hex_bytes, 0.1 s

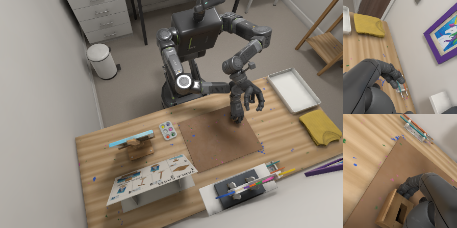R 414 1120 516, 0 100 0, 31 0 -95, 61, tips 15 6 125, 24 83 126, 6 82 126, -10 40 66, -21 39 60. L 379 779 400, 0 40 -92, -94 -32 -14, 50, tips 15 -14 124, 24 -79 125, 6 -79 125, -10 -40 66, -21 -40 59. Base. Camera 1145, -1 90 43, 100 1 0

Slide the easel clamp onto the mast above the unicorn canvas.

8008008008008008005FD8008008008007F380080080080080E7FF8018008008008008008008008008007C5800800800800800800800800800800800800800800800800800800
